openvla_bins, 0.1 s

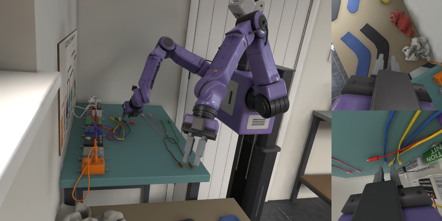R -200 27 1416, -43 45 78, -86 7 -51, 21. L 71 138 758, -29 93 -23, -92 -20 33, 20. Base. Camera 1349, 11 -95 -31

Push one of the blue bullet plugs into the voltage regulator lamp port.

127 132 132 128 130 130 57 128 128 128 128 128 128 55 128 128 128
